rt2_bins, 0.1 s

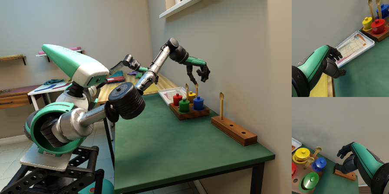R 755 -79 976, 19 1 -98, 98 0 19, 24, tips 15 27 124, 24 67 125, 6 66 125, -10 41 66, -21 39 59. L 586 284 902, 18 -1 -98, -98 5 -18, 41, tips 14 -19 124, 21 -75 125, 4 -75 126, -13 -75 122, -28 -77 109. Base. Camera 397 -838 1189, 12 94 -31, 98 -16 -11

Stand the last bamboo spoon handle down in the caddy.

0 134 114 128 128 127 128 190 128 128 128 128 128 128 128 128 128 128 128 128 128 128 128 128 128 128 128 128 128 146 128 128 128 128 128 128 128 128 128 128 128 128 128 128 128 128 128 128
